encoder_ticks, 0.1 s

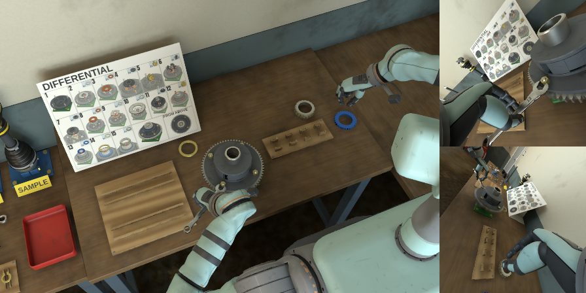R joints 53 72 -56 106 105 -55 0, 473 -229 203, 0 0 -100, 58 82 0, 0, tips 12 30 105, 13 48 106, 5 37 63. L joints 12 40 -38 128 37 -120 120, 375 235 90, 7 2 -100, -86 -51 -7, 10, tips 13 -29 104, 17 -51 105, 3 -51 105. Torso joints 328. Base. Camera -87 366 1180, 49 -18 -85, -37 -93 -1
2645,2871,1416,3255,3242,1420,2047,0,12,30,105,13,48,106,5,37,63,2180,2505,1616,3503,2474,682,3410,10,13,-29,104,17,-51,105,3,-51,105,328,0,0,2048

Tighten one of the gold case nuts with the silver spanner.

2645,2871,1416,3256,3242,1420,2047,0,13,31,104,13,48,105,5,37,63,2187,2498,1616,3496,2475,678,3408,0,14,-35,103,17,-47,104,3,-49,104,328,0,0,2048
